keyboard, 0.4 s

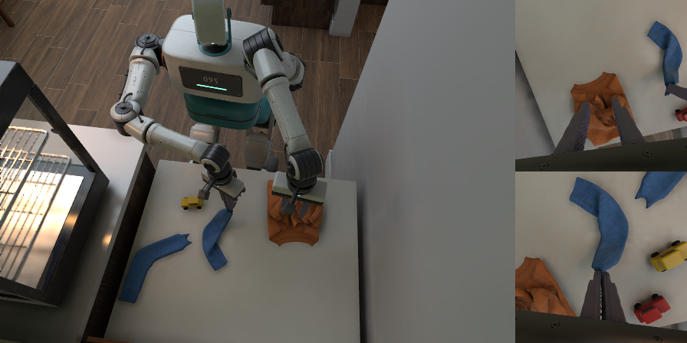R -76 1024 458, 9 99 -8, -80 12 59, 3. L 114 897 383, 0 100 0, -97 0 24, 40. Base. Camera 1829, 1 87 50, 100 -1 0

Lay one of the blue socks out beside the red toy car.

R> d6 f34 w26 i3 q1 j1 x3
